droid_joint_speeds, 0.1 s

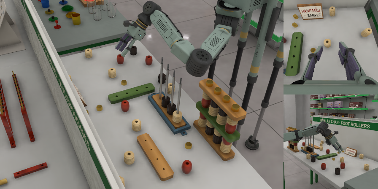R joints -29 85 73 126 -56 -98 106, 697 -243 135, 62 -17 -77, -26 -97 0, 49. Torso joints 618. Base. Camera 1456 934 1021, -46 -61 -64, -80 60 0

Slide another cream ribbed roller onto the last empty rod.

[0.66, 0.06, 0.17, -0.65, 0.19, 0.05, -0.12, 0.57, 0.000, 0.000, 0.000, 0.00]
